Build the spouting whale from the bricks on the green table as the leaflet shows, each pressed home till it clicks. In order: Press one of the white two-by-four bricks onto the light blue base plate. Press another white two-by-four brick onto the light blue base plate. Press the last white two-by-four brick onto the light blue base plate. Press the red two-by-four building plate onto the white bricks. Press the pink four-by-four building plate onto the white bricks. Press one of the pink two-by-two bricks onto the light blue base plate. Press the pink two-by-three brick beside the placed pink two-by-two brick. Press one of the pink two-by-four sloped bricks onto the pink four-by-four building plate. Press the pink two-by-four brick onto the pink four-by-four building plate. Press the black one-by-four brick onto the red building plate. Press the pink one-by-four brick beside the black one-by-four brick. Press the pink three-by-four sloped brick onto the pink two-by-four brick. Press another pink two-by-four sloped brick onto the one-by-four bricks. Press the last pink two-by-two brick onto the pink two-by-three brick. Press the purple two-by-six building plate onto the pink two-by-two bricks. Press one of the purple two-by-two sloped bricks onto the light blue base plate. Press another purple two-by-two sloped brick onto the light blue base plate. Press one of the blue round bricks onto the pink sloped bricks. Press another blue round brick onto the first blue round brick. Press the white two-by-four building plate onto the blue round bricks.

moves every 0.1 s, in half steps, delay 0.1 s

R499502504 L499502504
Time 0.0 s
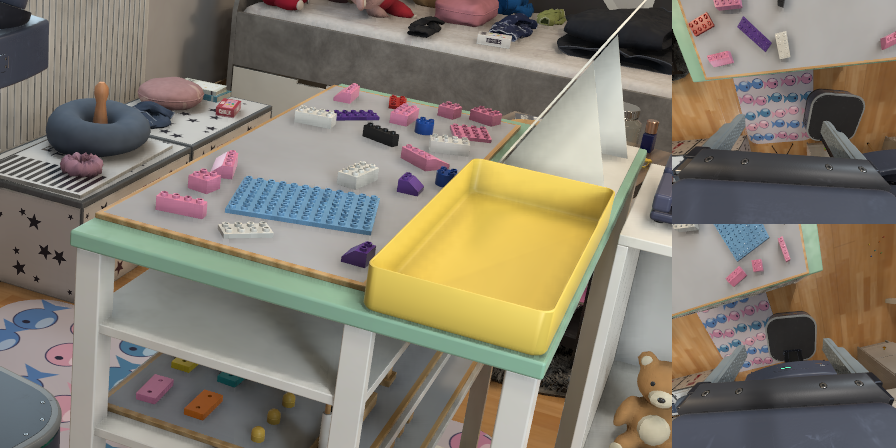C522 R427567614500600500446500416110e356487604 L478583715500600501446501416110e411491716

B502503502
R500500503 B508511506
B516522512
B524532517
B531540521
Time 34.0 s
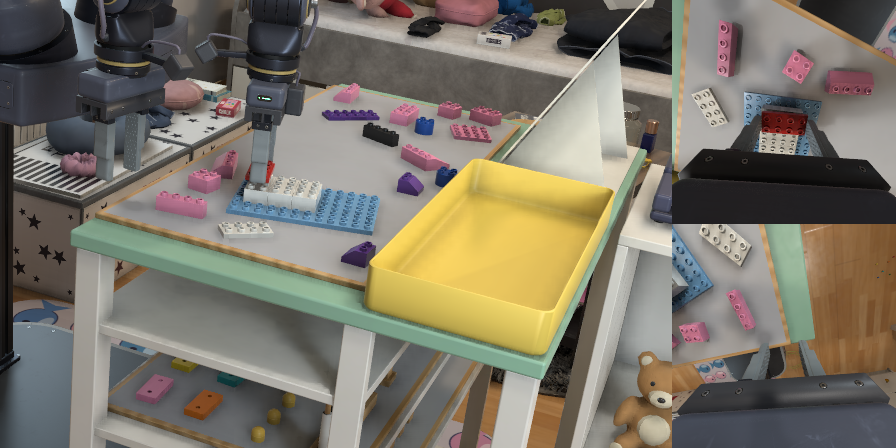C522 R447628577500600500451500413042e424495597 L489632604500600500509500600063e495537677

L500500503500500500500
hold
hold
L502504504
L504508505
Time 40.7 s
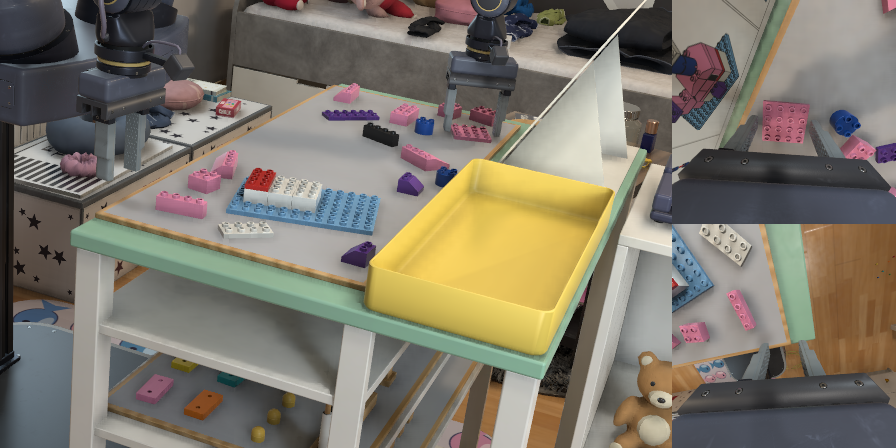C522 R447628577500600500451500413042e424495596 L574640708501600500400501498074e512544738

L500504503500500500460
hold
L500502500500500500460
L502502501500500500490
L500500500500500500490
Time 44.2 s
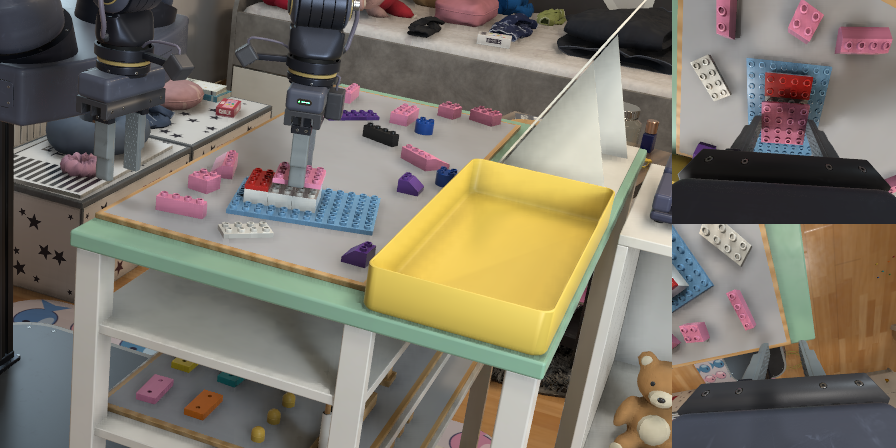C522 R447628577500600500451500413042e424495597 L502631601500600500511500599063e497541677

L496514505501502498500
L495516504
L494512505e487524473
L495508506
L497504508
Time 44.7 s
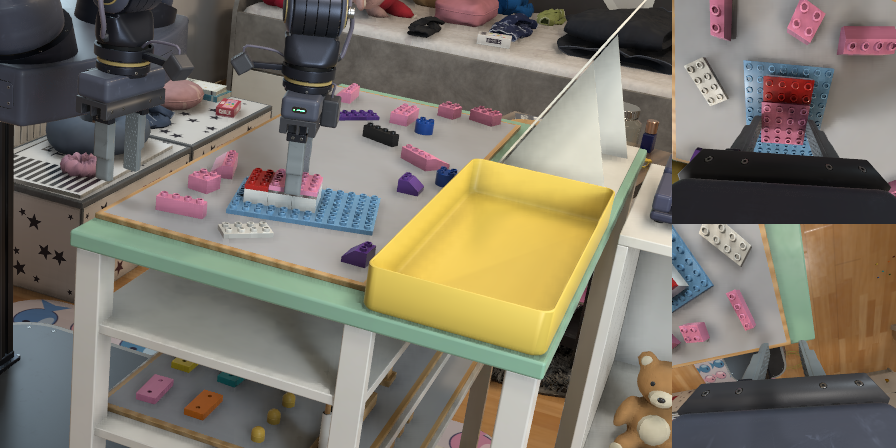C522 R447628577500600500451500413042e424495597 L502633601500600500512500599063e497542676

L498502503
L497504500
L499510502
L499514504
hold
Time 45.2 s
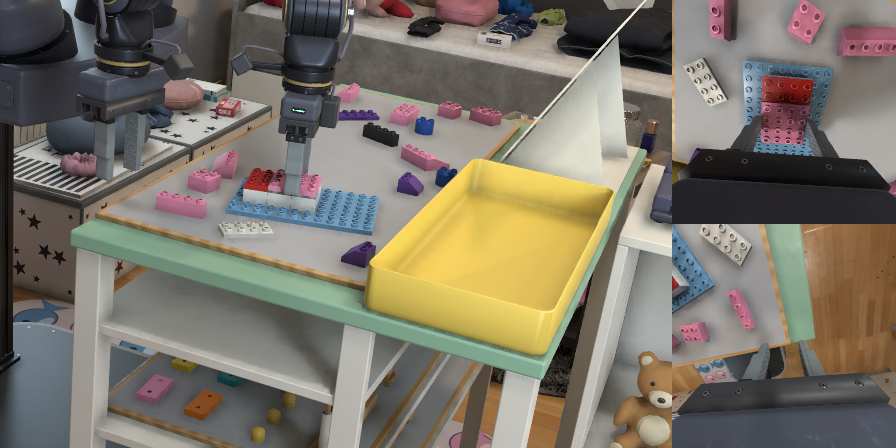C522 R446628577500600500451500413042e424495597 L501634601500600500512500599063e497543677

L499510504
hold
hold
L499510504500500500514
L499510504500500500507
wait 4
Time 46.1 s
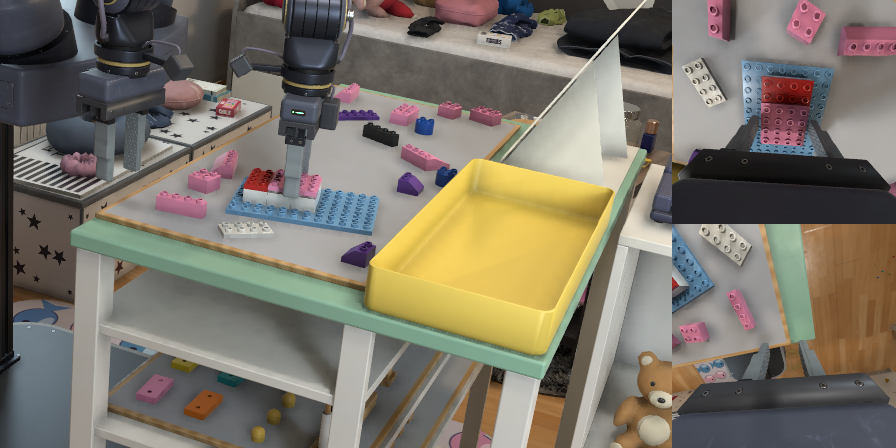C522 R447628577500600500451500413042e424495597 L501635602500600500512500599077e498543676

hold
hold
L500492503
L499478502
L499474502
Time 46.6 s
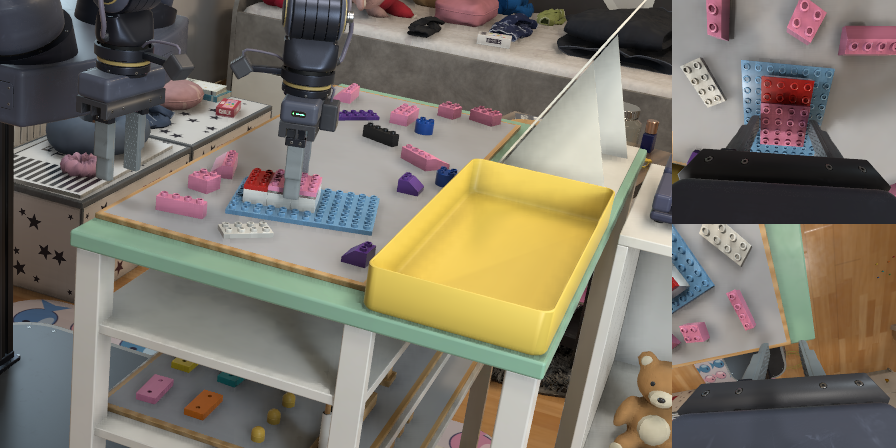C522 R447628577500600500451500413042e424495597 L502634602500600500512500599070e498543677

L498482503
L498492503500500500468
hold
hold
hold
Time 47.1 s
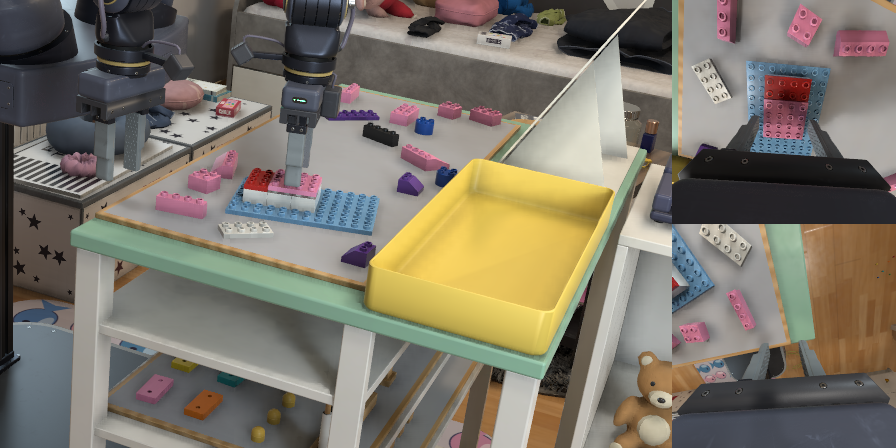C522 R447628577500600500451500413042e424495597 L501630601500600500512500599069e497541677

hold
hold
L499506504498500499500
L499516504
L499524504499500494500
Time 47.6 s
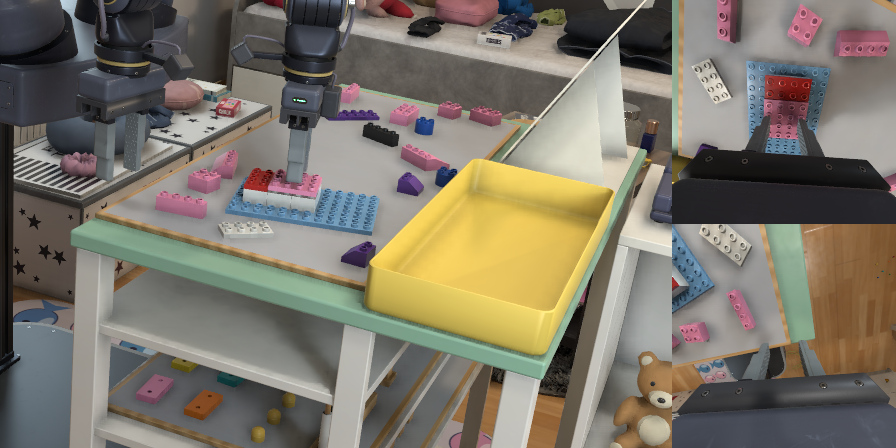C522 R447628577500600500451500413042e424495597 L501631601500600500512500599038e497541677

L498526506499500492500
L498534506499500492500
L498540506499500494500
L498540506500500503500
L498540506502500514500
